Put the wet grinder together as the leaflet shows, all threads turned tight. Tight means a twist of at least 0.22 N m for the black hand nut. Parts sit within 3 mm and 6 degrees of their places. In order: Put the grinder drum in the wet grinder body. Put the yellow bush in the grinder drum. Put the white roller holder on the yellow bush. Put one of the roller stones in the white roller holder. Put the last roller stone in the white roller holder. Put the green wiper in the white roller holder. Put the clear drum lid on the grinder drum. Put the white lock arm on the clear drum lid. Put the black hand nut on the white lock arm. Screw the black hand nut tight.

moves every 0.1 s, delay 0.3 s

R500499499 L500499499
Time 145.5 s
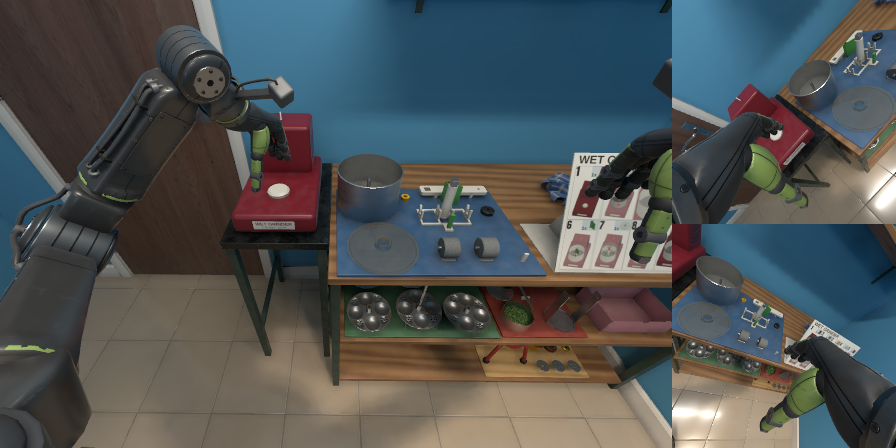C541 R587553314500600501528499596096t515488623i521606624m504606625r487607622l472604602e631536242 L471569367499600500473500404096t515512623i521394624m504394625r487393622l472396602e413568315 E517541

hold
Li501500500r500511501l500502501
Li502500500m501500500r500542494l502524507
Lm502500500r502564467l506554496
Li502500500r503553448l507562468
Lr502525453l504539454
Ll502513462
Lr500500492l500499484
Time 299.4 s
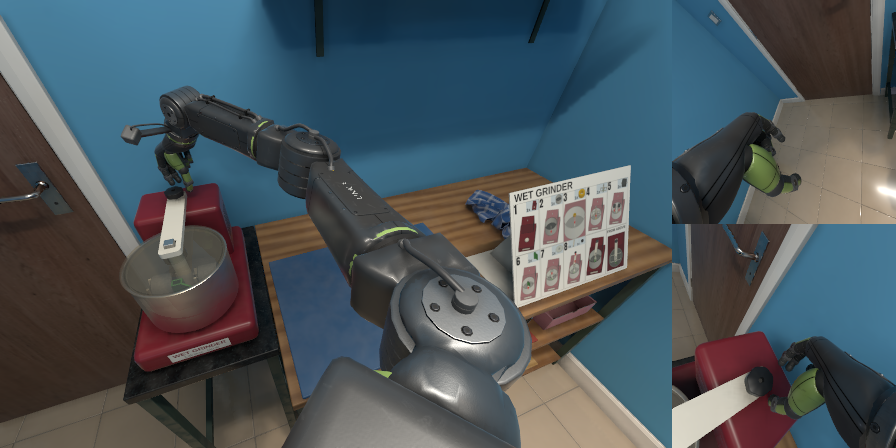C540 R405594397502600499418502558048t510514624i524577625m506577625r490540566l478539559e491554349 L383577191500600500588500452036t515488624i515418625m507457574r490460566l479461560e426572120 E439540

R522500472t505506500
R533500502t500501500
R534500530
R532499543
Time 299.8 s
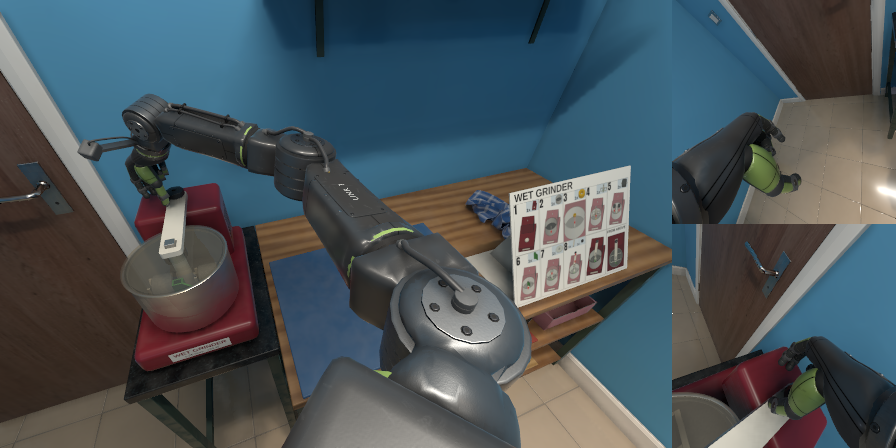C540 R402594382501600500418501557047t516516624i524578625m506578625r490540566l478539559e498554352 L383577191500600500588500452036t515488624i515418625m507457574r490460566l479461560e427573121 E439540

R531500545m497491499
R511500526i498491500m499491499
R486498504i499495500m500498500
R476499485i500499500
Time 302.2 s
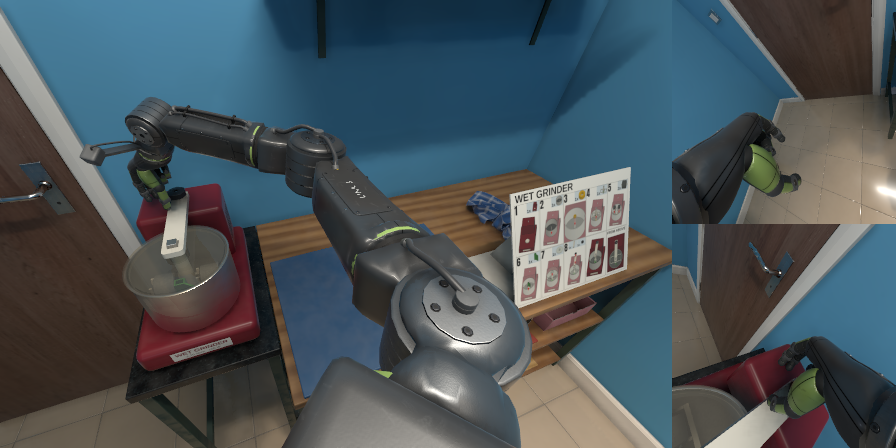C540 R405593381501600501418500557046t517517624i524578625m506578625r490540566l478539559e501553353 L383577191500600500588500452036t515488624i515418625m507457574r490460566l479461560e427572121 E439540

R510500536i497492500m499491499
R480498523i499495500m500498500
R467499500i500499500
R470500478m500501500
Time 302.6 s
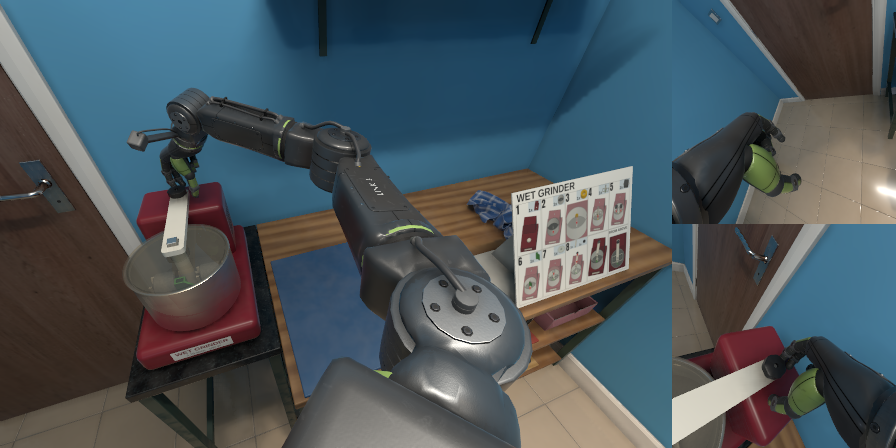C540 R416593398501600500418501558048t515516624i524580625m506578625r490540566l478539559e503554354 L383576191500600500588500452036t515488624i515418625m507457574r490460566l479461560e426572120 E439540

R474498467m500501500e491497494
R476498462e492497495
R488498460t513508501e506499502
R511500464t510513500
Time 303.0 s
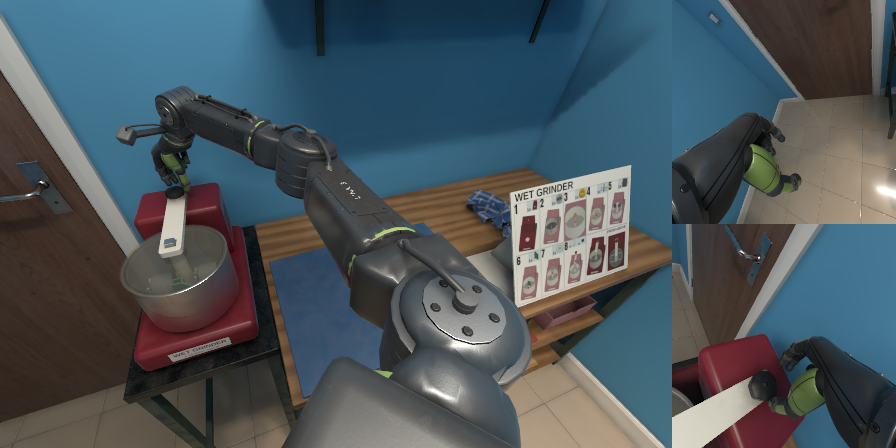C540 R405593396502600500418502558050t506512624i524577626m506577625r490540566l478539559e491553349 L383576191500600500588500452036t515488624i515418625m507457574r490460566l479461560e426572120 E439540

R529500486t502503500
R534498517t499500500
R534499538
R535501547
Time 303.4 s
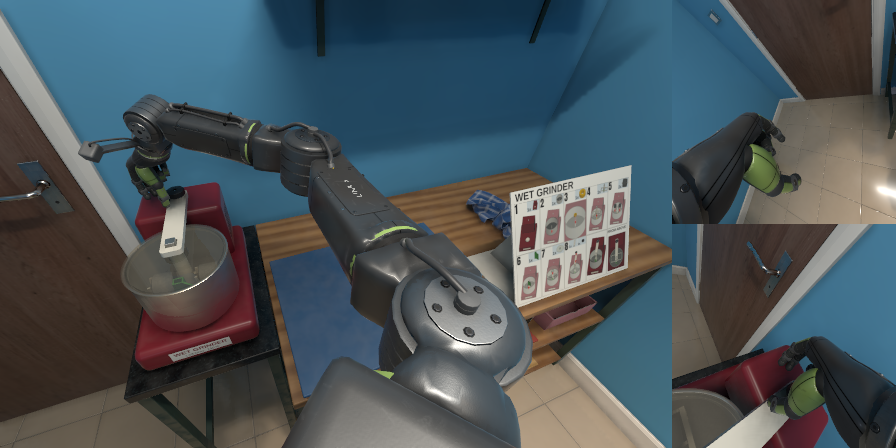C540 R404593381501600500418501557046t517517624i524578626m506578625r490540566l478539559e500553353 L383577191500600500588500452036t515488624i515418625m507457574r490460566l479461560e426572121 E439540

R520501541m498488498
R491499528i497490499m499496499
R469498510i499498500m500499500
R467499487m500501501e467494486
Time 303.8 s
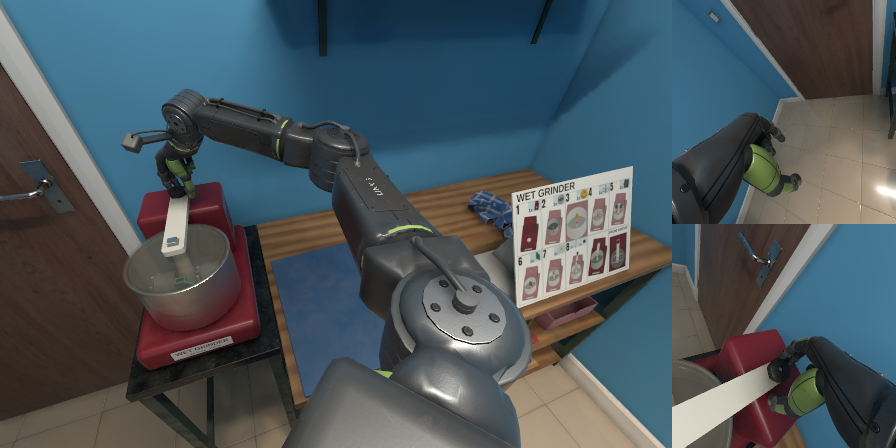C540 R416593396501600500418501558049t516516624i525581626m506579625r490540566l478539559e505554354 L383577191500600500588500452036t515488624i515418625m507457574r490460566l479461560e427572121 E439540

R472498470
R476498464m500501500
R482498460t510505501
R501498461t513513501
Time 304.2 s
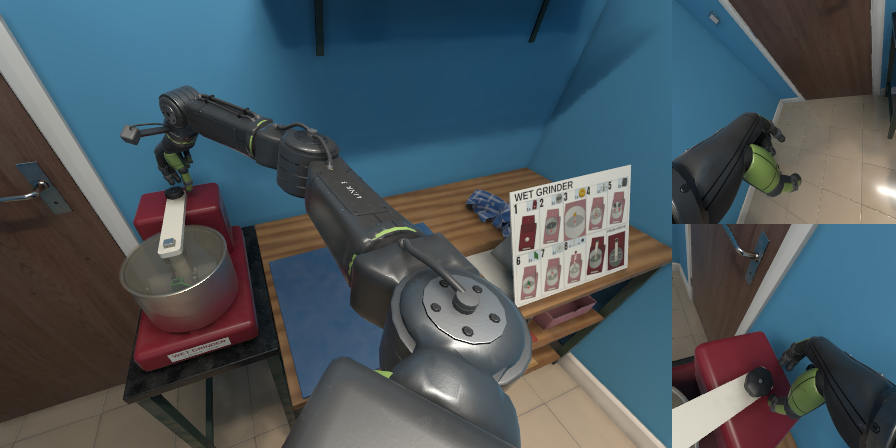C540 R405594397502600499418502558048t510514624i523577625m506577625r490540566l478539559e491553349 L383577191500600500588500452036t515488624i515418625m507457574r490460566l479461560e426572121 E439540

R523500475t504506500
R532499505t500501500
R534499532e523499507
R533499543e516498505
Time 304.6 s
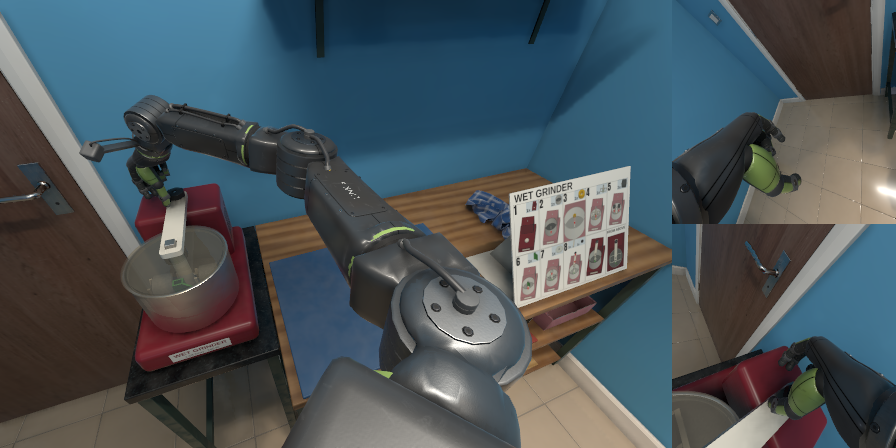C540 R403594382501600500418501557047t516516624i523577626m506578625r490540566l478539559e498554352 L383577191500600500588500452036t515488624i515418625m507457574r490460566l479461560e427573121 E439540

R528500544t499499500m497489499
R503500533
R476498519m500499500
R467499496
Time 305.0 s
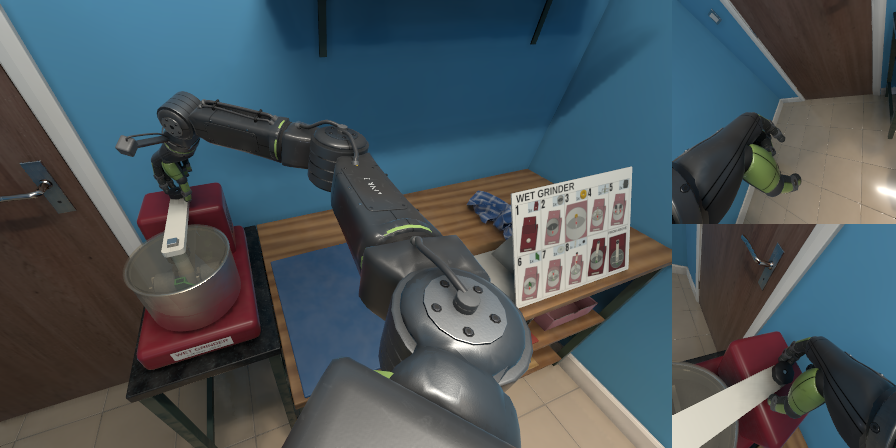C540 R415593394501600500418501557051t516517624i525584626m506580625r490540566l478539559e506553355 L383577191500600500588500452036t515488624i515418625m507457574r490460566l479461560e427572121 E439540

R470499475
R474498466
R477497463
R489497468t516506502e503497501
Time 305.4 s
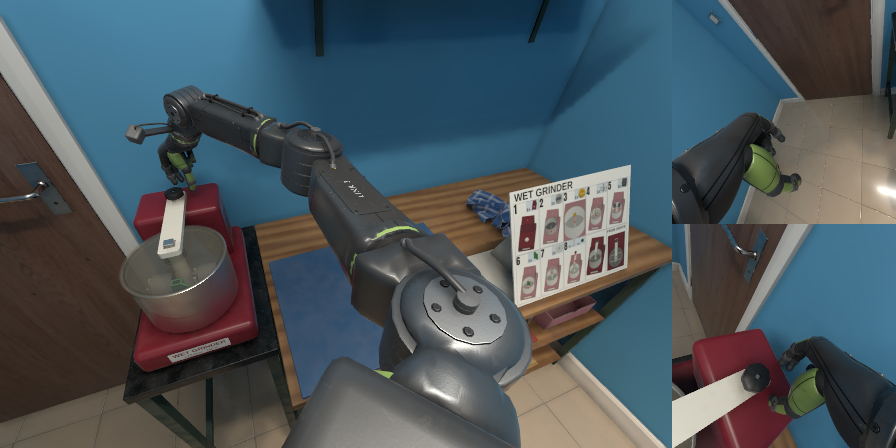C540 R406594398501600499418502558047t514515624i523578626m506577625r490540566l478539559e491553349 L383577191500600500588500452036t515488624i515418625m507457574r490460566l479461560e426572120 E439540

R506498482t517513501
R520500504t504505500
R522499518t499501500
R515499516t497499500
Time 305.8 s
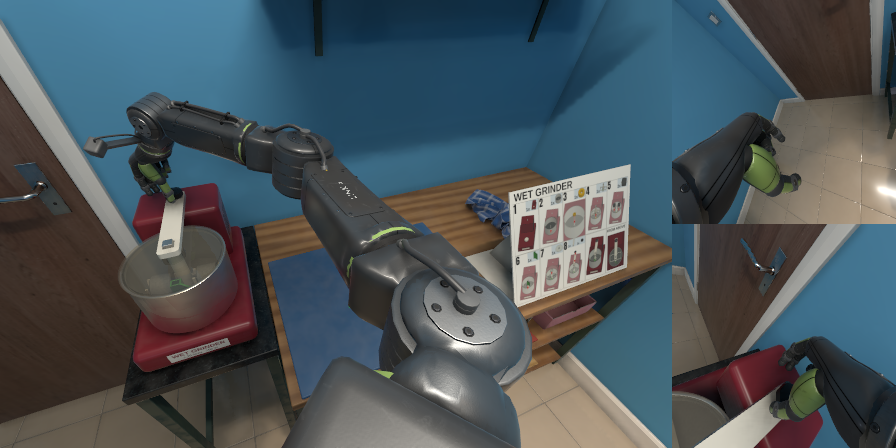C540 R400593387501600500418501557049t515514625i523577626m506578625r490540566l478539559e493552350 L383577191500600500588500452036t515488624i515418625m507457574r490460566l479461560e426572120 E439540

hold
R501499500t499499500
Rt499505500i500495500m500495500
Rt499512500i500488500m500488500
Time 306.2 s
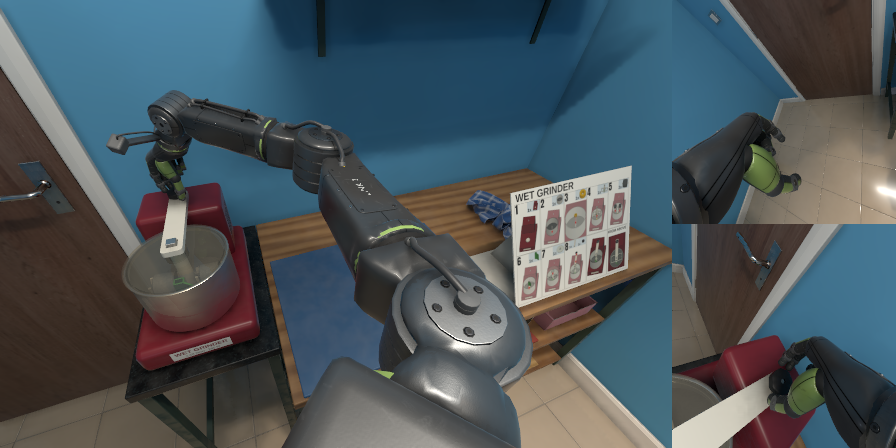C540 R407593391501600500418501558046t516517625i523577626m506578625r490540566l478539559e497553352 L383577191500600500588500452036t515488624i515418625m507457574r490460566l479461560e426572120 E439540

Rt500512500i500488500m500488500
Rt500504499i500498499m500498499
Rt502519494i499492497m500494496r500500498l501500499
Rt504535486i498484494m499487493r500500497l501500497
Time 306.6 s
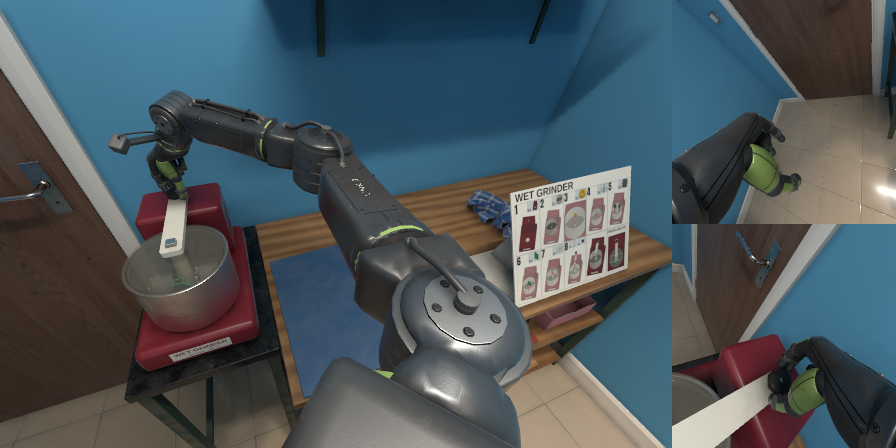C540 R407593392501600500418501558035t515521625i524571626m506571626r490540566l478539559e498553352 L383577191500600500588500452036t515488624i515418625m507457574r490460566l479461560e426572121 E439540

Rt505543481i498479493m499482492
Rt504541482r500500497
Rt505542482i497477493m500481493r500500497l501500498
Rl501501498
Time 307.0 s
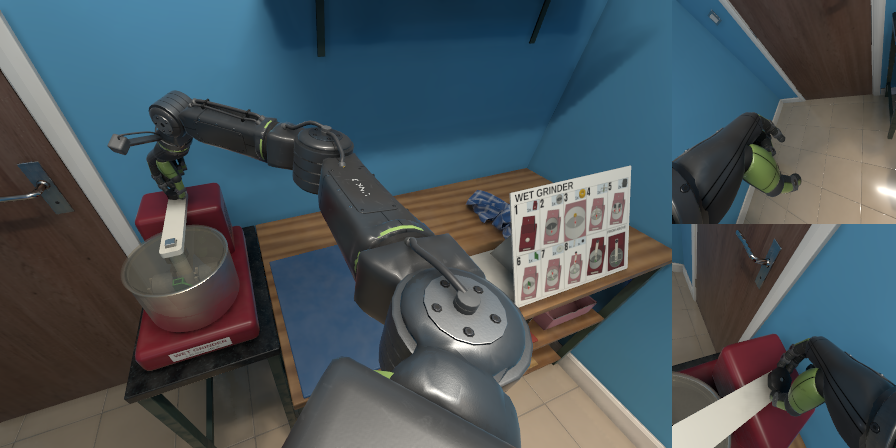C540 R407594391501600500418501558031t515524624i524570625m506569624r490540564l479540557e498553352 L383577191500600500588500452036t515488624i515418625m507457574r490460566l479461560e426572120 E439540

Rr500500497l500501498
Rt505542481l500500498
R501498500500505500500r500501497l500500498
R501498500500510500500
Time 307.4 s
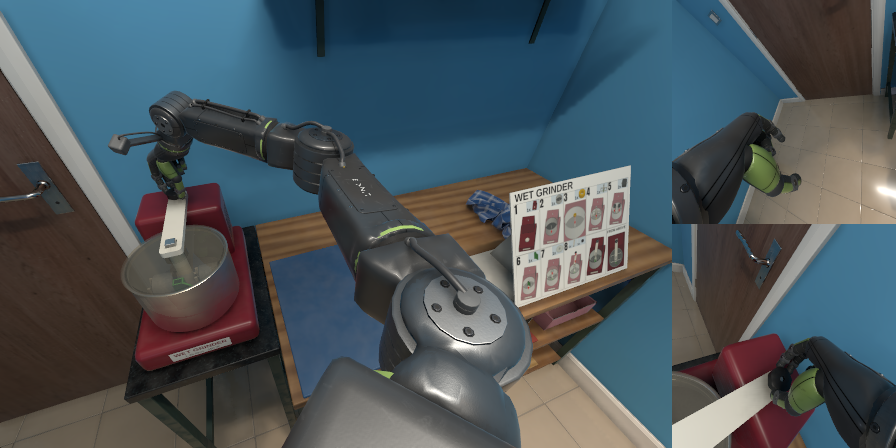C540 R407593392501600500418501558030t515524624i525570625m505569624r490540561l479540555e498553352 L383577191500600500588500452036t515488624i515418625m507457574r490460566l479461560e426572121 E439540

R501498500500512501500r500501498l500501498
R501498501500513501500
R501498501500513500500r500501498
R501498501500513500500
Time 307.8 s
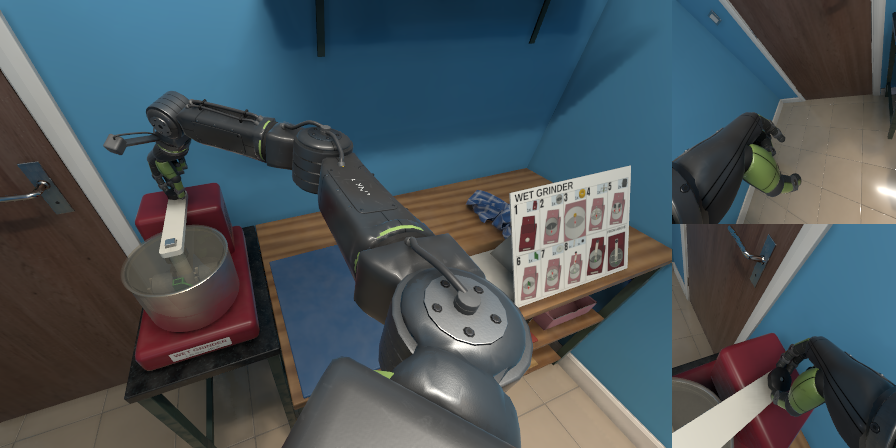C540 R407593391501600500424501565030t513524624i525569625m506569624r490541558l479540553e497552352 L383577191500600500588500452036t515488624i515418625m507457574r490460566l479461560e426572121 E439540

R501498501500513500500t512542481r500501499l500501499
R502498502500513500500
R502498502500510500500
R502498502500507500500t515542481r499501500
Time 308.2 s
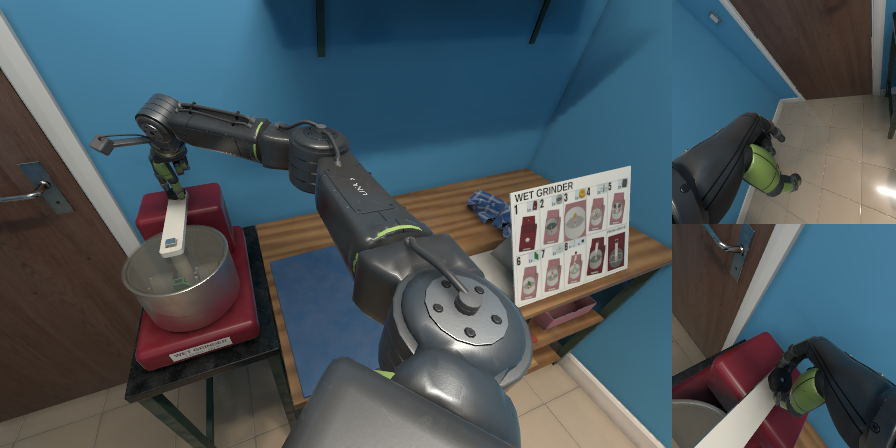C540 R407593391501600499438501578029t508524624i525568625m506569625r490542556l478541551e495552351 L383577191500600500588500452036t515488624i515418625m507457574r490460566l479461560e426572121 E439540

R502498502500506500500
R502498502500505500500
R502498501500505500500t516542481
R502498501500506500500e495495498
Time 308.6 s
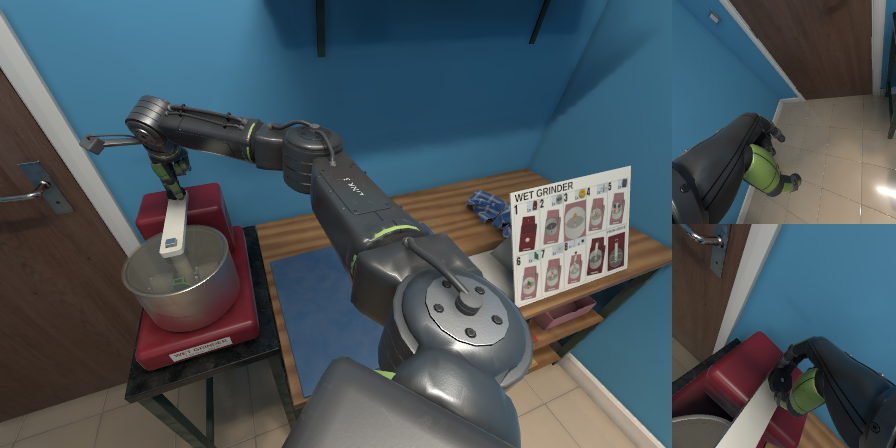C540 R407593391501600499448501585029t509524624i525568625m506569625r490542556l478542551e494551350 L383577191500600500588500452036t515488624i515418625m507457574r490460566l479461560e426572121 E439540

R502498502500506500500t517542481
R502498501500505500500
R502498501500505500500
R501498501500506500500t517542480i495479492
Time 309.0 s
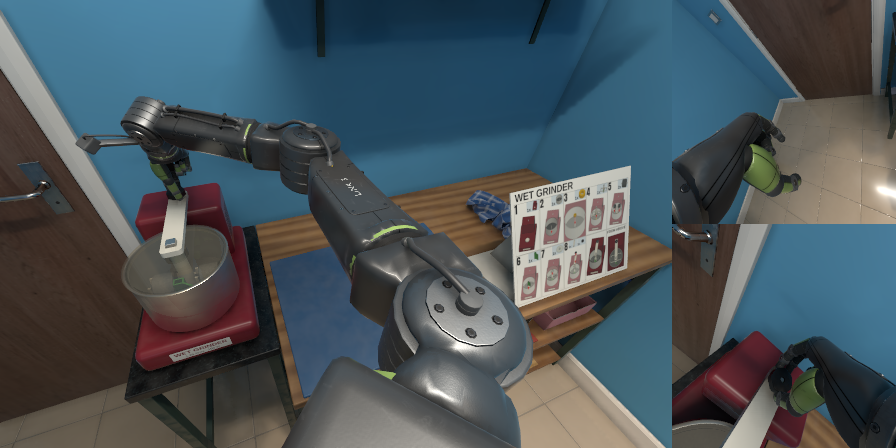C540 R407594391501600499453501589029t510524624i525568625m506569625r490543556l478542551e492551350 L383577191500600500588500452036t515488624i515418625m507457574r490460566l479461560e426573121 E439540

R501499500500498500500
hold
hold
R501499500
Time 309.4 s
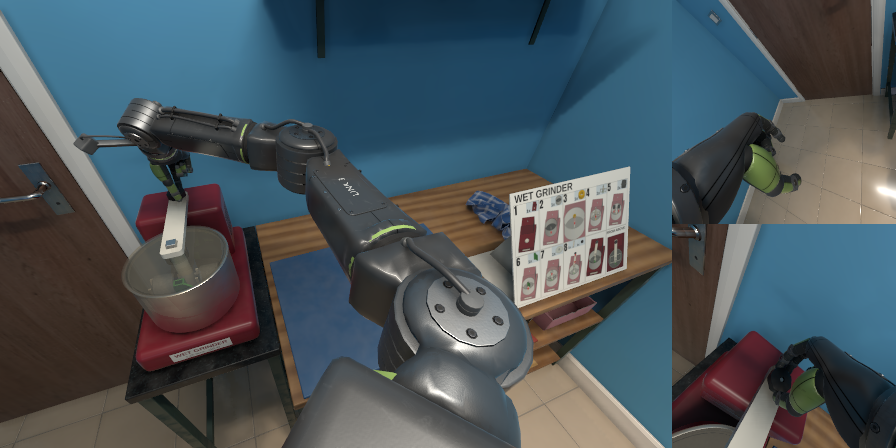C540 R407594391501600499458501591030t511524624i525568625m506569624r490543556l478542551e492551350 L383577191500600500588500452036t515488624i515418625m507457574r490460566l479461560e426573121 E439540

hold
Rt509523494i498488497m500491497
Rt500499500i500499500m500499500
Rt500498500i500502500m500502500
Rt500496500i500504500m500504500
Rt502490499i500511500m500511500r500499502l500499501
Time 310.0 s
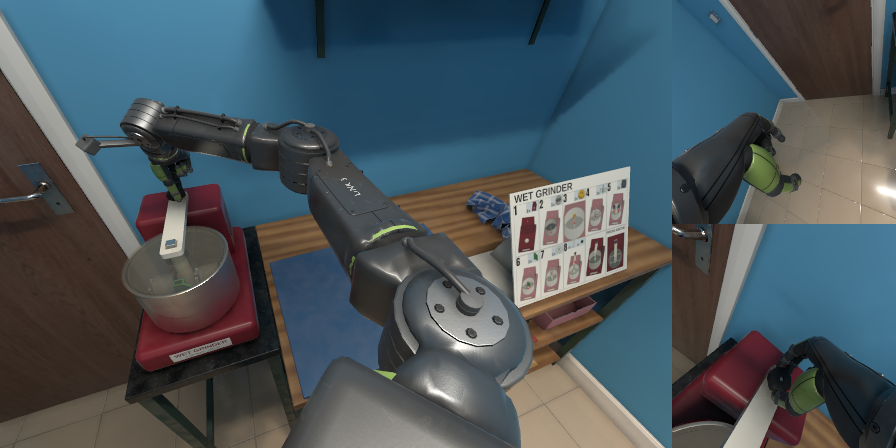C540 R407594392501600499454501589031t512523624i524569625m506569625r490543556l478542551e492551350 L383577191500600500588500452036t515488624i515418625m507457574r490460566l479461560e426573121 E439540

Rt503488499i500512500m500513500r500498504l501497503
Rt503492500i500507500m500507500r500499503l500499504
Rt501498501r500499506l501498504
R501496500t501502501l501499506
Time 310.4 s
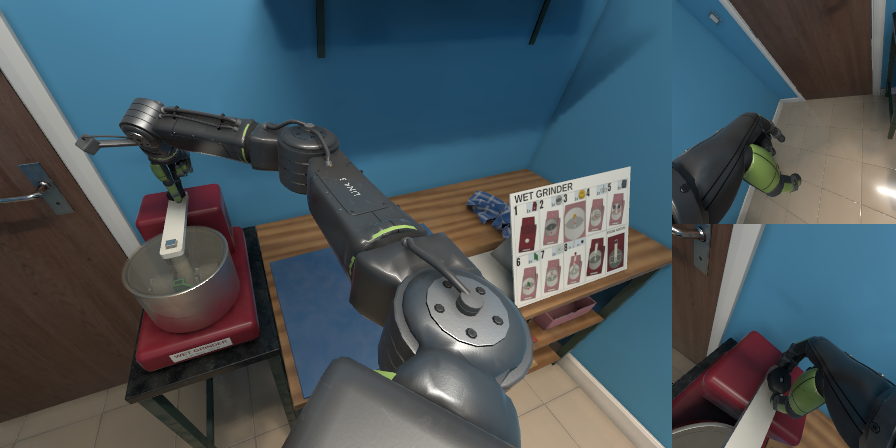C540 R407594391501600499455501589050t513514624i524579625m506579625r490542558l478541552e492551350 L383577191500600500588500452036t515488624i515418625m507457574r490460566l479461560e426573121 E439540

R501491500r500499505
R502484499t500489500i500512500m500512500l500500503
R503477497t500477499i500524499m500524500r500500502
R508473493t500477498i499523498m500524500
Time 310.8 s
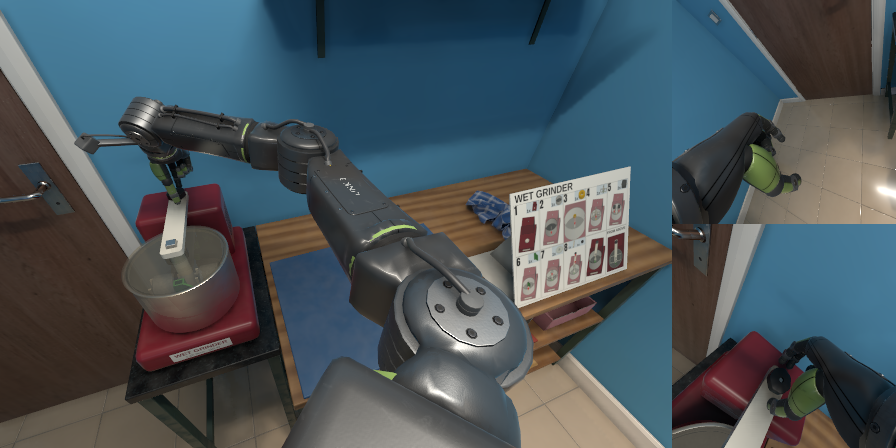C540 R407593392501600499455501589054t515512624i524581625m506581625r490541564l479539558e492550349 L383577191500600500588500452036t515488624i515418625m507457574r490460566l479461560e426573120 E439540

R515475487i499513498
R522479481
R527482475i500501500e526493509
R530484472e529492508
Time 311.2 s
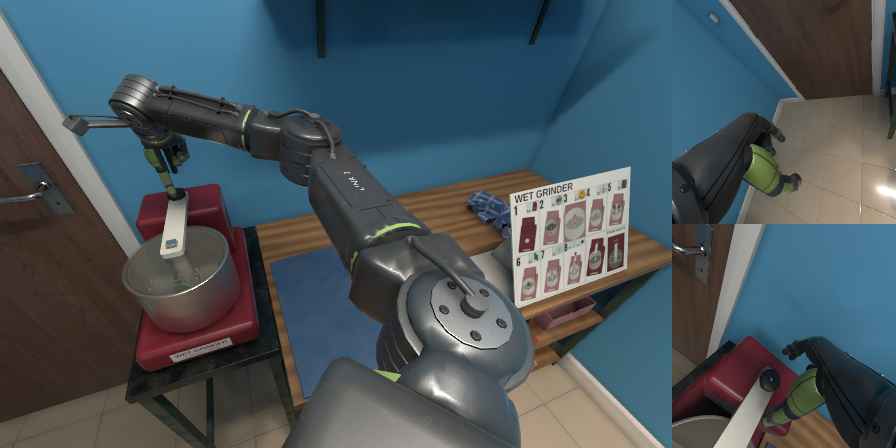C540 R410582388501600499455501589096t515490623i524605624m507605625r490540566l478539559e496546351 L383577191500600500588500452036t515488624i515418625m507457574r490460566l479461560e426573121 E439540

R531485471
R531486471
R530485471
R529485472
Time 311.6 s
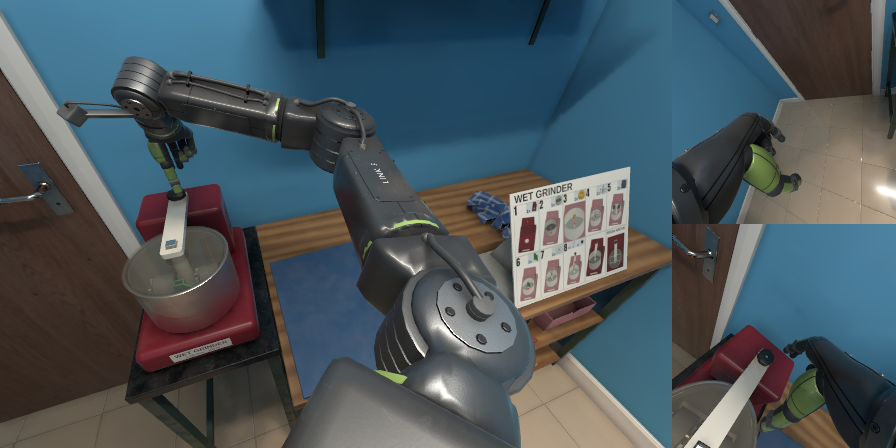C540 R422575377500600500455500589096t515488623i524606624m507606625r490540566l478539559e508544355 L383577191500600500588500452036t515488624i515418625m507457574r490460566l479461560e426573121 E439540

R529486473499500499500
R524488477
R517491484
R510495491
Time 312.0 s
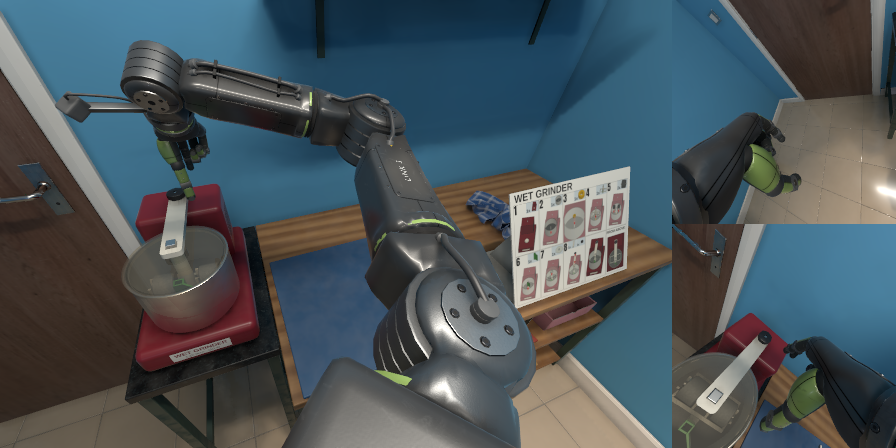C540 R435569365500600500455500589096t515488623i524606624m506607625r490540566l478539559e518543356 L383577191500600500588500452036t515488624i515418625m507457574r490460566l479461560e426573121 E439540

hold
R502499499
hold
hold
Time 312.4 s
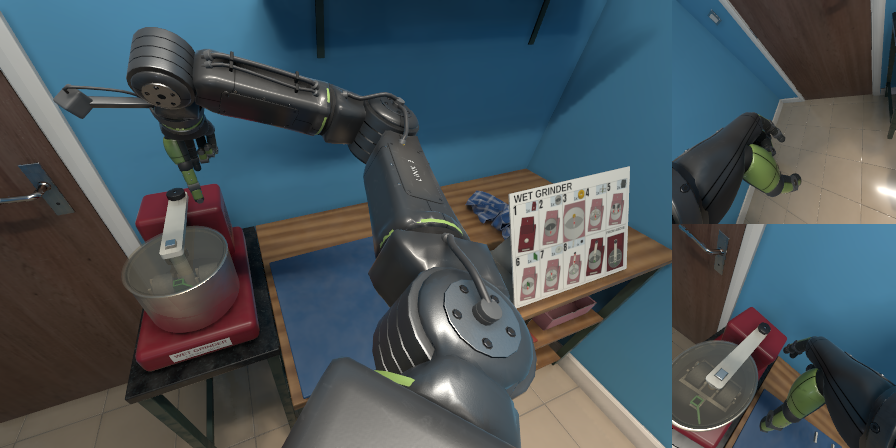C540 R439567360500600500455500589096t515488623i524606624m506607625r490540566l478539559e521542356 L383577191500600500588500452036t515488624i515418625m507457574r490460566l479461560e426573121 E439540

hold
hold
hold
hold
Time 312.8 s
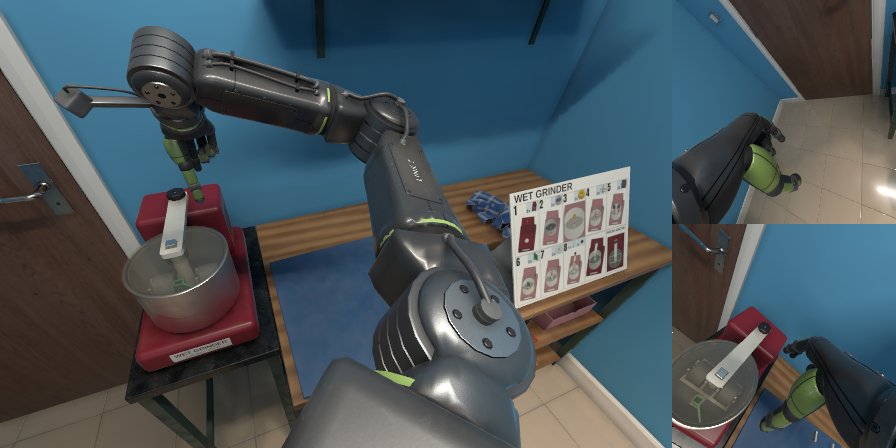C540 R440567360501600499455501589096t515488623i524606624m506607625r490540566l478539559e521542356 L383577191500600500588500452036t515488624i515418625m507457574r490460566l479461560e426573121 E439540

hold
hold
hold
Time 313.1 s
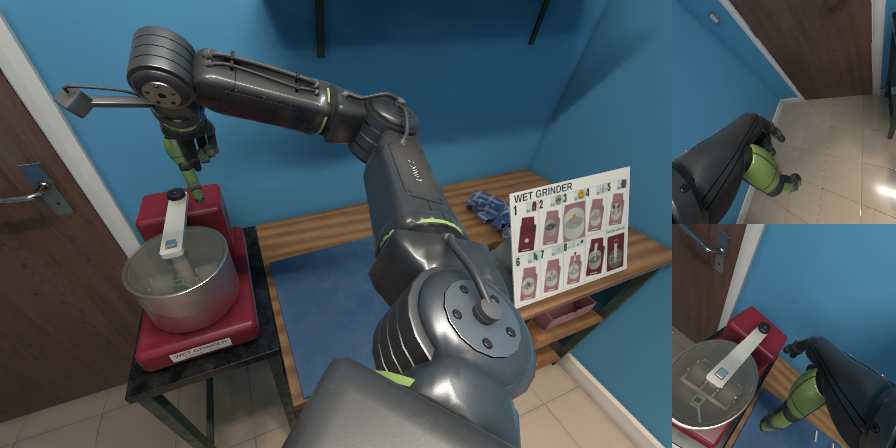C540 R440567360501600499455501589096t515488623i524606624m506607625r490540566l478539559e521542356 L383577191500600500588500452036t515488624i515418625m507457574r490460566l479461560e426573121 E439540

hold
hold
hold
hold
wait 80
done
